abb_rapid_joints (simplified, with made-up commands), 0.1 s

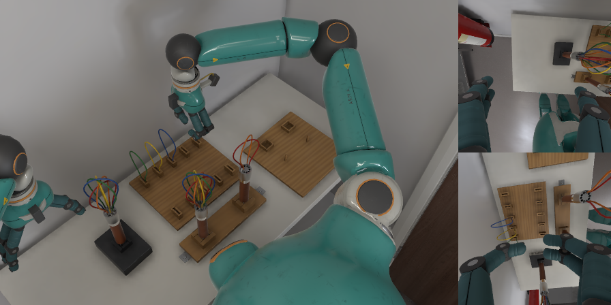R joints 116 66 -89 97 -69 87 59, 479 -194 273, 1 0 -100, -100 9 -1, 24, tips 0 -21 129, 12 20 130, -12 20 130. L joints 113 71 -71 103 -67 102 -31, 430 209 353, 2 1 -100, 0 -100 -1, 126, tips 0 75 145, 12 -74 147, -12 -74 147. Torso joints 471. Base. Camera -105 275 1155, 42 -43 -80, -72 -70 0
T_ROB_R: MoveAbsJ [115.8,66.0,-89.4,97.2,-68.6,86.7,58.6], v10, fine, tool0;
T_ROB_R: g_MoveTo 23.7;
T_ROB_R: Set_thumb [0.0,-21.1,129.3];
T_ROB_R: Set_index [11.5,19.9,130.3];
T_ROB_R: Set_middle [-11.5,19.6,130.5];
T_ROB_L: MoveAbsJ [113.4,71.4,-71.0,102.6,-66.7,102.2,-30.6], v10, fine, tool0;
T_ROB_L: g_MoveTo 126.1;
T_ROB_L: Set_thumb [0.0,75.1,145.4];
T_ROB_L: Set_index [11.5,-74.0,146.6];
T_ROB_L: Set_middle [-11.5,-74.0,146.6];
Set_torso [471.5];
Set_base [0.0,0.0,0.0];

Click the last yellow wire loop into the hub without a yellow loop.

T_ROB_R: MoveAbsJ [111.7,59.8,-89.3,89.7,-72.0,84.2,46.5], v300, fine, tool0;
T_ROB_R: g_MoveTo 24.1;
T_ROB_R: Set_thumb [0.0,-21.6,130.0];
T_ROB_R: Set_index [11.5,20.8,130.7];
T_ROB_R: Set_middle [-11.5,20.4,130.2];
T_ROB_L: MoveAbsJ [113.3,71.5,-71.0,102.6,-66.7,102.1,-30.7], v10, fine, tool0;
Set_base [-0.1,-0.2,0.0];
